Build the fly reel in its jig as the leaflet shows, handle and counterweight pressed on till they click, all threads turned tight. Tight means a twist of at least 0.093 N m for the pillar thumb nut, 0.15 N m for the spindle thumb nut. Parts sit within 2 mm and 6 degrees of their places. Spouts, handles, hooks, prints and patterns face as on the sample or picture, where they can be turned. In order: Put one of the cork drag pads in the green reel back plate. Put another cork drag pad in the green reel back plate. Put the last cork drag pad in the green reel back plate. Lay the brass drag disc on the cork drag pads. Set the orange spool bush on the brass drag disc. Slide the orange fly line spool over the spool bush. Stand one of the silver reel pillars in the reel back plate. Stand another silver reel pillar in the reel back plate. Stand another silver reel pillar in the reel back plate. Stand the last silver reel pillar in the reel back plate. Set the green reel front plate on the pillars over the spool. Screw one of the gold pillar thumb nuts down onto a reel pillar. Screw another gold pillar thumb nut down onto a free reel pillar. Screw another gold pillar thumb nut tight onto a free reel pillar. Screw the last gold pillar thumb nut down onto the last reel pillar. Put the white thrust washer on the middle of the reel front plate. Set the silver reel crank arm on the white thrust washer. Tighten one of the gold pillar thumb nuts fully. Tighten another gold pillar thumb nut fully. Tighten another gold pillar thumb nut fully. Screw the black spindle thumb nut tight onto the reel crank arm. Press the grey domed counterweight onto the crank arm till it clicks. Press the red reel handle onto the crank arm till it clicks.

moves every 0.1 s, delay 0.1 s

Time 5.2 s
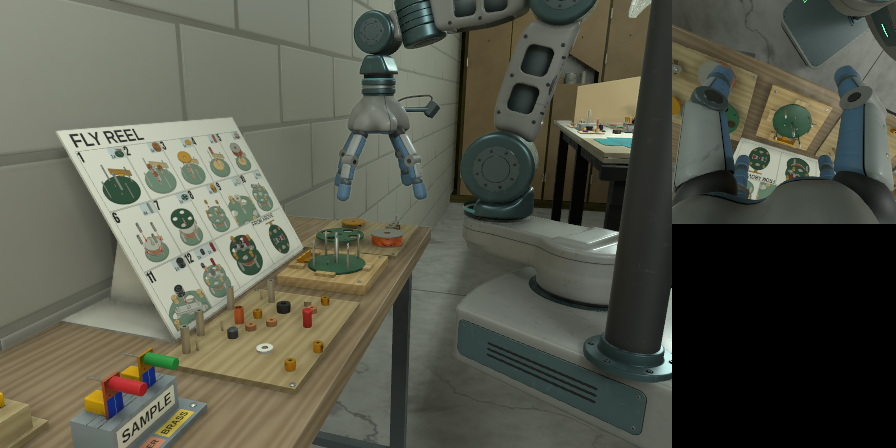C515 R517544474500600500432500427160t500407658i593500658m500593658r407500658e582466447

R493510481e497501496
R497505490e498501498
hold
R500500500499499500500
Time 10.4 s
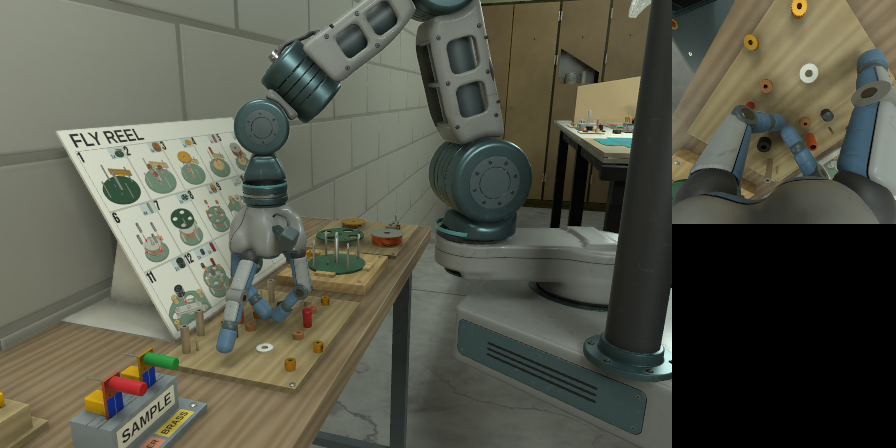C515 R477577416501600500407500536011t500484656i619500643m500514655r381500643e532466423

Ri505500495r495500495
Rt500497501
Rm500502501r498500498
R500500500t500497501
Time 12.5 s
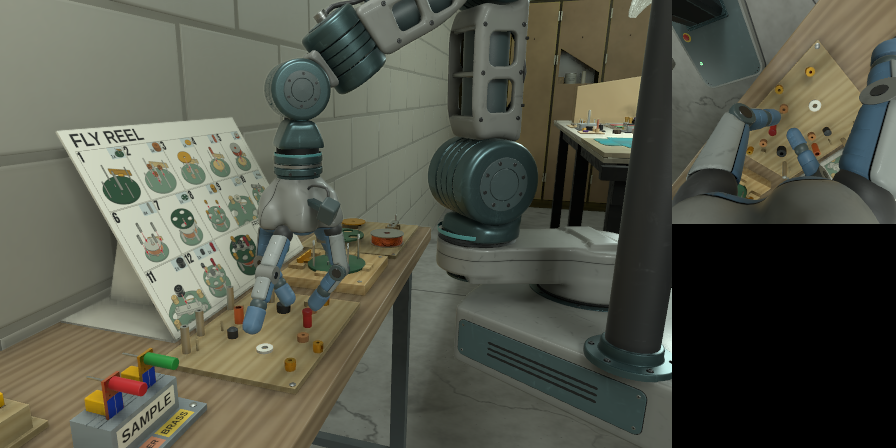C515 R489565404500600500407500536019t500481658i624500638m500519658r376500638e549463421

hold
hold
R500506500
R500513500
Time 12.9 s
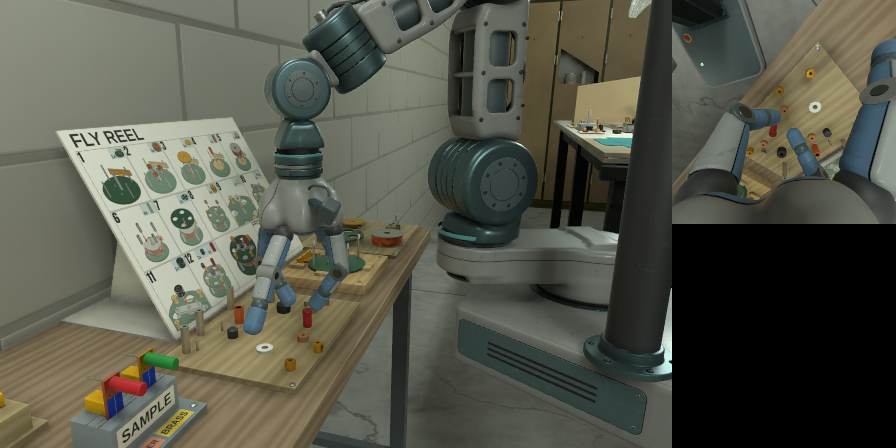C515 R489566404500600500407500536019t500481658i624500638m500519658r376500638e548463421

R500520500
R500522500
R500518500
R500511500
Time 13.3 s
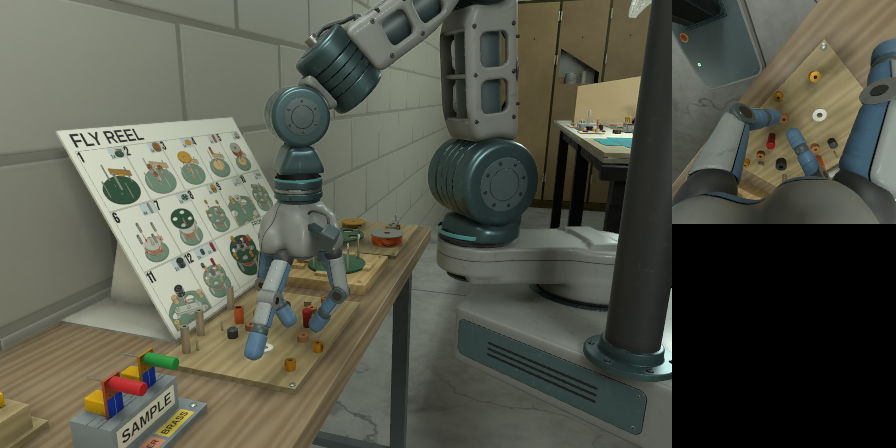C515 R489574404501600500407500536019t500481658i624500638m500519658r376500638e542463419

R501505501
hold
hold
hold
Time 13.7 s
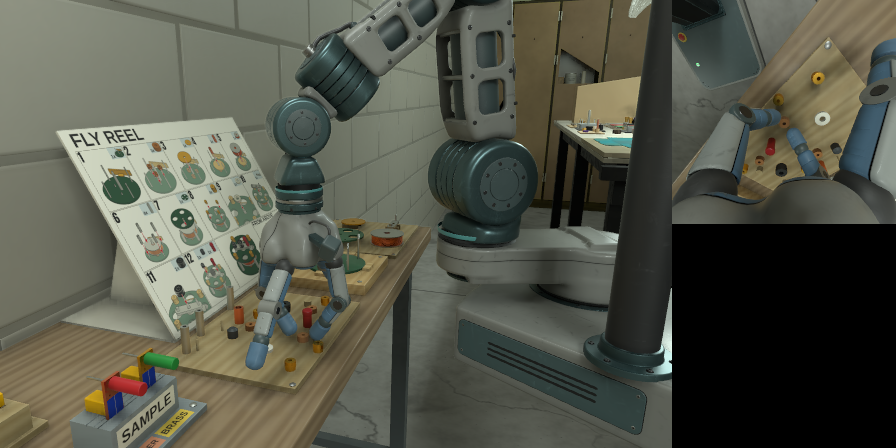C515 R489575404500600500407500536019t500481658i624500638m500519658r376500638e542464419

hold
hold
R499500499
hold
R500500500
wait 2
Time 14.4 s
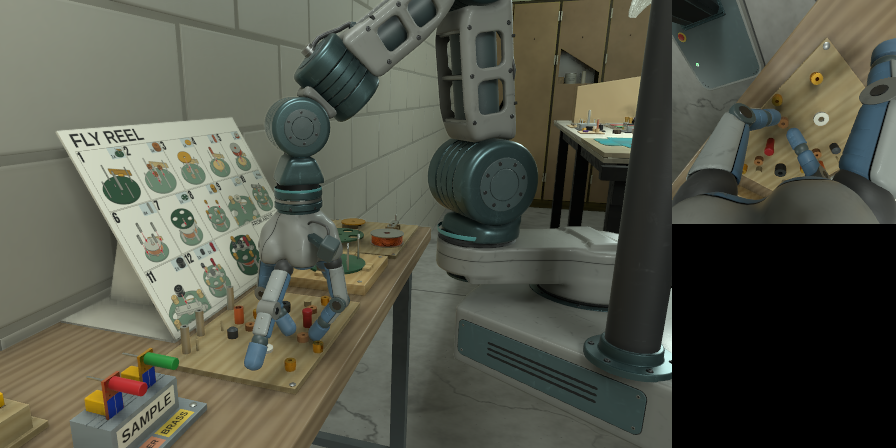C515 R489575404500600500407500536019t500481658i624500638m500519658r376500638e541464419

hold
Rt500506500m500495500
hold
Rt500506500m500495500
Rt500506500m500495500
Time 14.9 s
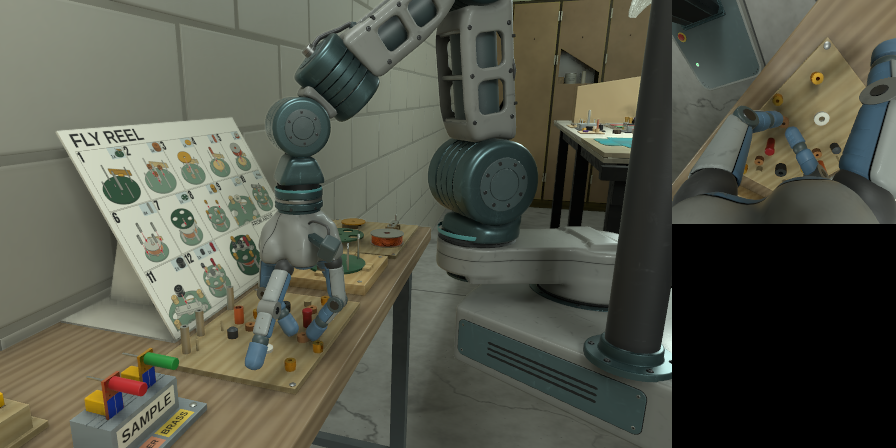C515 R489575404500600500407500536009t500486658i624500638m500514658r376500638e541464419

Rt500506500m500495500
Rm500495500
Rt500503498m500494497r501500501
Rt500508496i498500502m500489495r505500505
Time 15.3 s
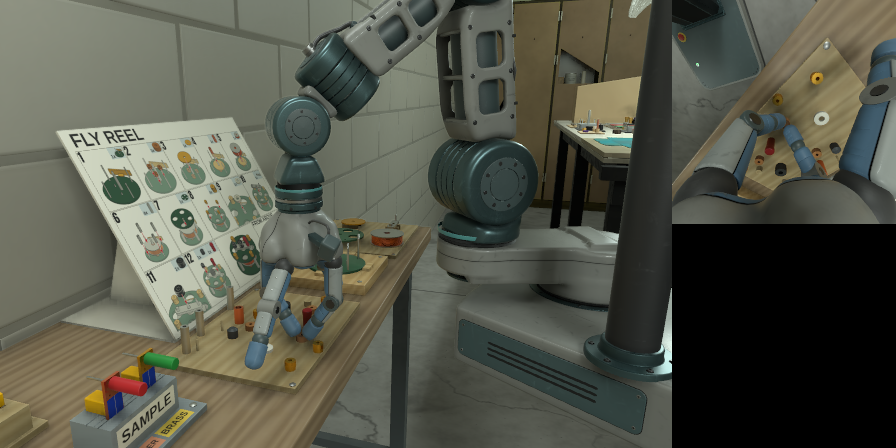C515 R489575404500600500407500536000t500491658i624500638m500511658r376500638e542464419

R500498500t500508496i497500503m500489494r507500506
R500493500i495500504m500490495
R501484504500502500500t500507496i494500505m500489494r507500505
R502473512500504500500t500508496i493500505m500488494r507500505
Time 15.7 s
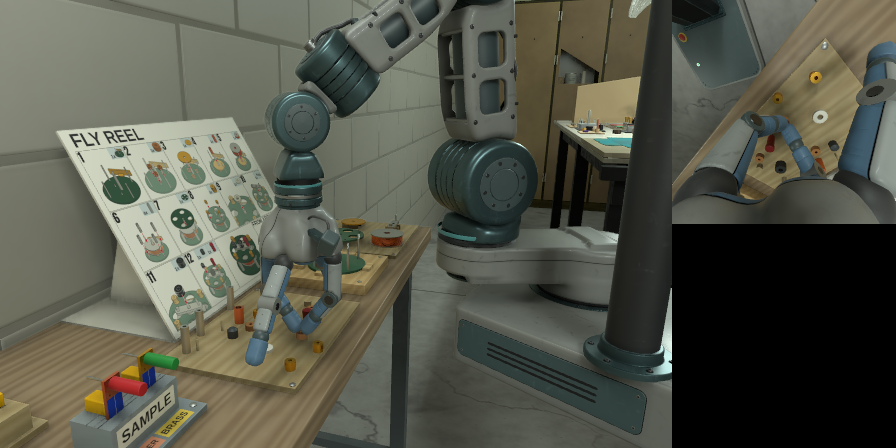C515 R489572404500600500407500537000t500494657i619500642m500508657r383500644e544463420

R503469524500508500500t500509495i493500505m500487492r507500505
R504472536500512500500i493500505m500485492r507500505
R504479546500515500500i494500504r507500505
R505486550500516500500i494500504r507500504
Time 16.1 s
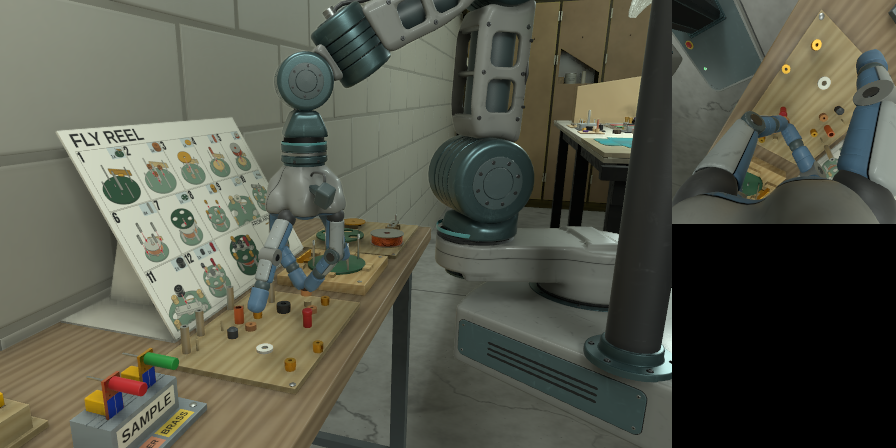C515 R490560418500600500414500552000t500494657i612500647m500508657r391500650e555463426

R506491551500517500500i494500504r507500504
R506496552500517499500i495500503r506500503
R506499552500517499500i495500503r507500503
R505500552501517500500i495500503r506500503
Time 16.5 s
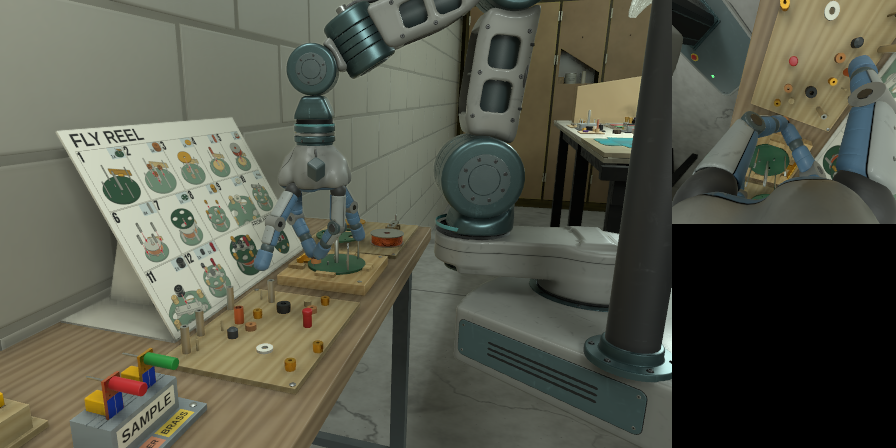C515 R493558440500600499430501571000t500494657i606500651m500508657r399500654e558463431

R506500552501517500500i495500503
R506500552501517500500i495500503
R505504549500516500500i495500503
R504513541500513500500i496500502
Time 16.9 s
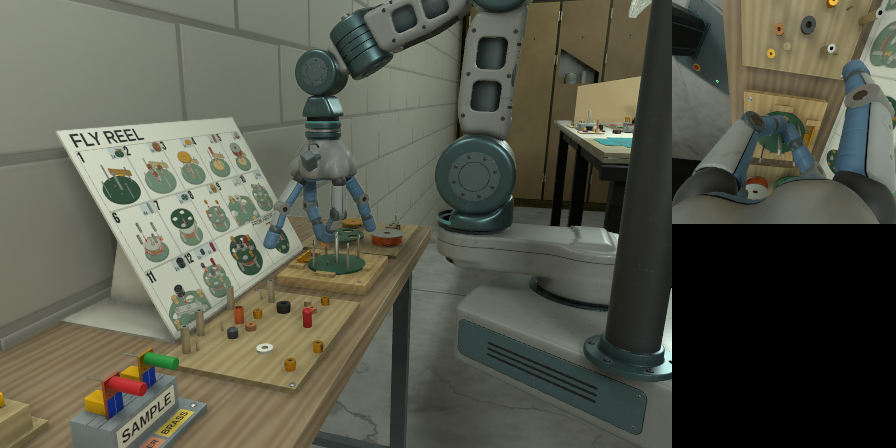C515 R496559462500600499449501586000t500494657i600500654m500508657r403500656e556463437

R503518528501509500500
R501518512
R500513502
R500506499
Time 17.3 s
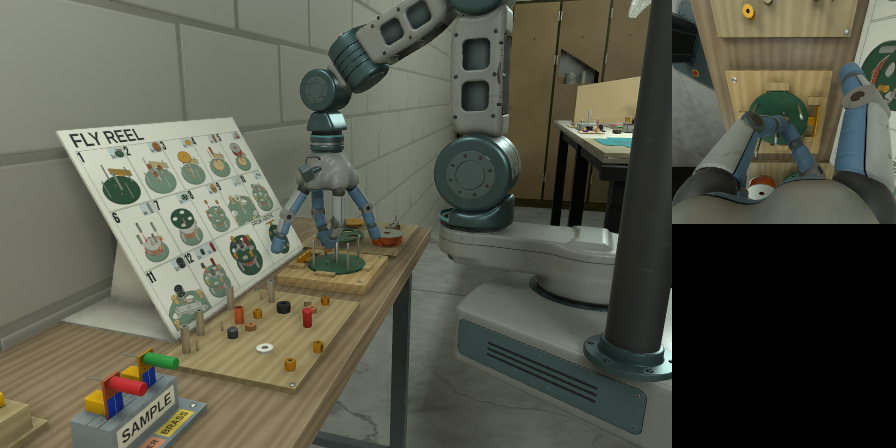C515 R496565469500600500457500590000t500494657i597500656m500508657r403500656e552463441

hold
hold
hold
R500505500
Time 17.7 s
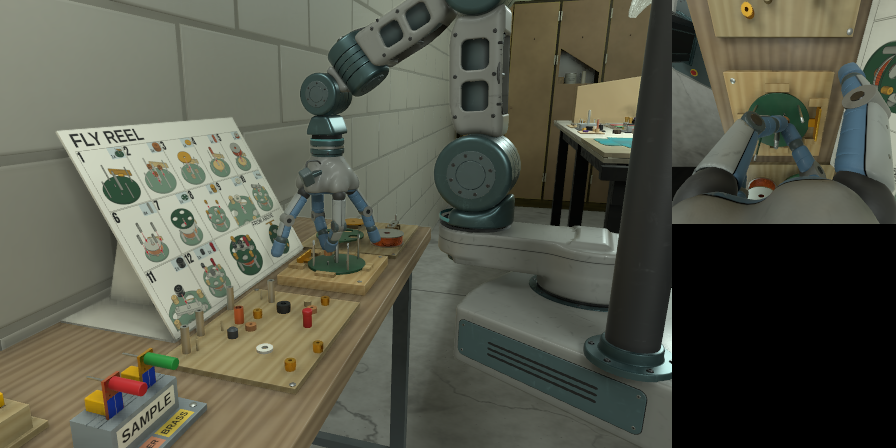C515 R496566469500600500456500590000t500494657i597500656m500508657r403500656e551463441

R500510499
R500512499
R500509500
R501508500
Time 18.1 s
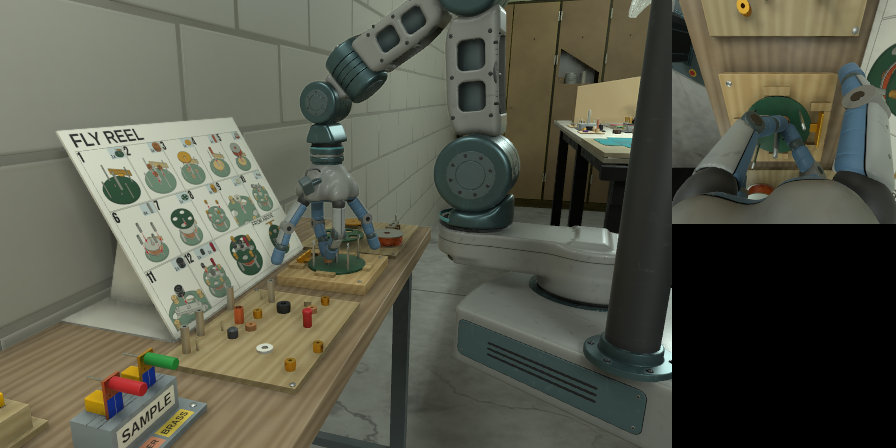C515 R496570469500600500456500590000t500494657i597500656m500508657r403500656e549463442

R501509500
R500510500
R500511500
hold
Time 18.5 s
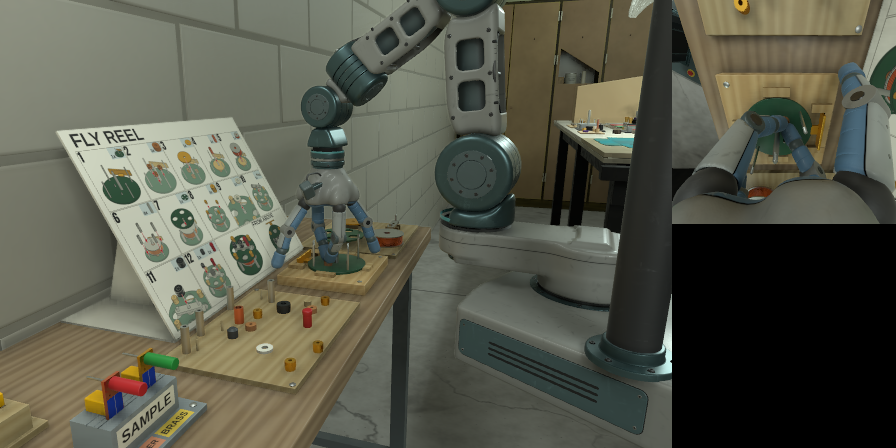C515 R496571469499600501456499590000t500493657i597500656m500508657r403500656e548463443

hold
R500506500
R500502500
R501501500
hold
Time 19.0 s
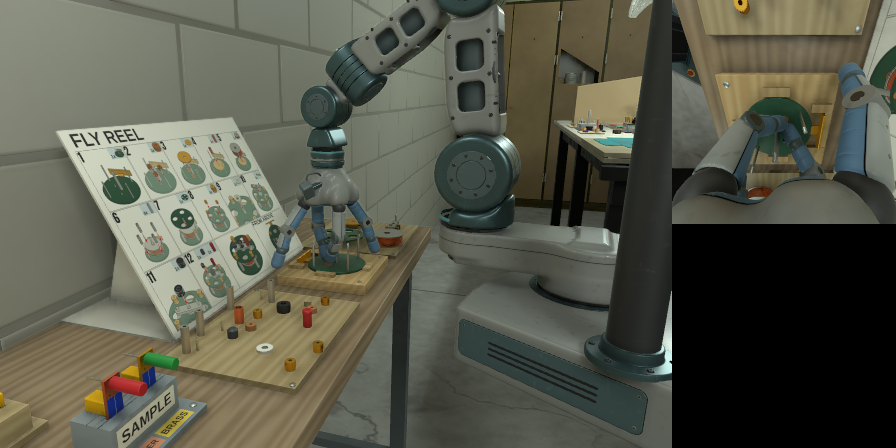C515 R496571469500600500456500590000t500493657i597500656m500508657r403500656e549463443

hold
Rm500486492
Rt500505496i507500497m500491494r493500496
Rt500496499i515500492m500501498r485500491
Rt500491500i520500488m500508500r476500484
Rt500491501i515500490m500509501r481500487
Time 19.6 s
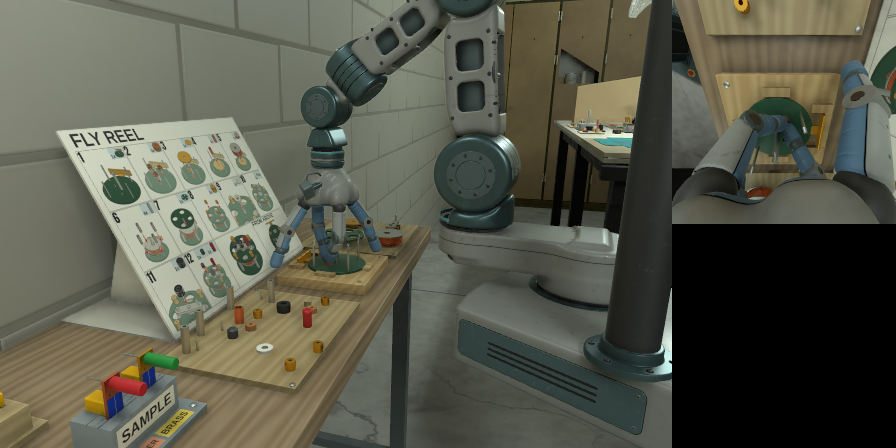C515 R496571469500600500456500590000t500491656i606500652m500508656r394500651e549463443

Ri513500490m500509502r486500490
Rt500497501i509500492r494500495
Rm500502500r496500497
R499499500
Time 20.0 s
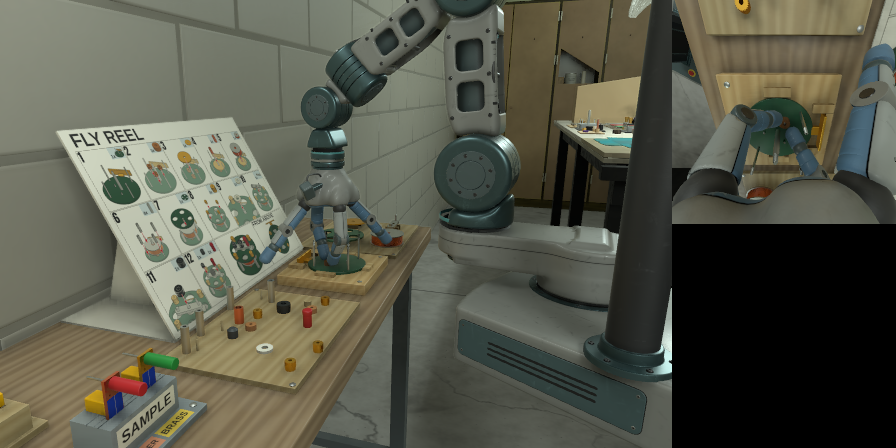C515 R497571469500600500456500590015t500484657i622500640m500517657r377500639e549463443

R499494500r499500499
R500488500
R500477498500498500500
R500470495500496500500
